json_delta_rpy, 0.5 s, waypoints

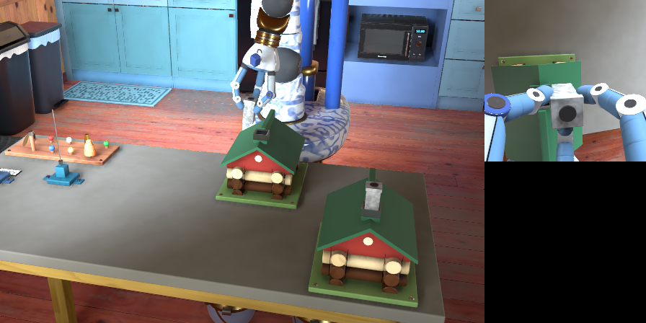R 459 -24 246, 23 -20 -95, -54 -84 5, 27, tips 0 -23 146, 19 11 146, -17 10 146. Base. Camera 1688 223 710, -88 -19 -44, -21 98 0

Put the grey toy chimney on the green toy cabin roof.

{"arm": {"position": {"x": -12.3, "y": 27.8, "z": -17.8}, "rotation": {"roll": 0.5, "pitch": 0.2, "yaw": 0.6}, "grip": 0.08, "thumb": {"thumb_x": 0.0, "thumb_y": 4.8, "thumb_z": -1.5}, "index": {"index_x": -4.2, "index_y": -4.6, "index_z": -2.0}, "middle": {"middle_x": 3.5, "middle_y": -2.5, "middle_z": -1.4}}, "base": {"forward": 0.0, "left": 0.1, "turn_left": 0.0}}
